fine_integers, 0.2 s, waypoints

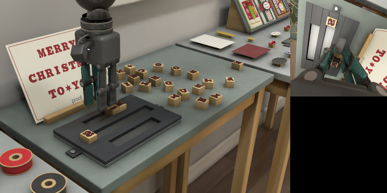R 589 283 828, 0 -1 -100, 90 44 -1, 27. Camera -105 499 1195, 81 -38 -45, -41 -91 2
58875,28292,82784,16665,26611,-134,2681

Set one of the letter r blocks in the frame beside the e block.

58728,28958,82511,17020,26462,-72,0
